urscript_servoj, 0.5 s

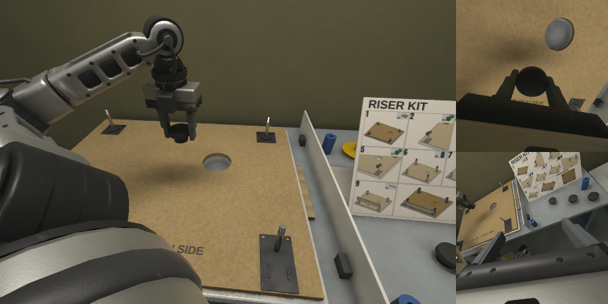R joints 92 108 -50 134 -45 66 0, 296 -258 1137, 52 62 -58, 63 -74 -22, 110. L joints 127 103 -108 116 -89 110 54, 282 468 956, 1 0 -100, 64 -77 0, 52. Torso joints 347. Base. Head 50 38. Camera 95 66 1232, 51 60 -62, 77 -64 0
servoj([1.5988, 1.8872, -0.8799, 2.3323, -0.7779, 1.1577, 0.0003]) # right
rq_move(0) # right
servoj([2.2171, 1.8044, -1.8806, 2.0314, -1.5579, 1.9148, 0.9406]) # left
rq_move(135) # left
set_torso([0.347])
set_base([0.000, 0.000, 0.0000])
set_head([0.8722, 0.6637])

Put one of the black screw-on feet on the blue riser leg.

servoj([1.5975, 1.8879, -0.8801, 2.3330, -0.7789, 1.1565, -0.0001]) # right
servoj([1.9366, 2.0870, -1.5415, 2.0443, -1.5763, 1.9636, 0.9730]) # left
rq_move(158) # left
set_base([0.000, 0.000, 0.0003])
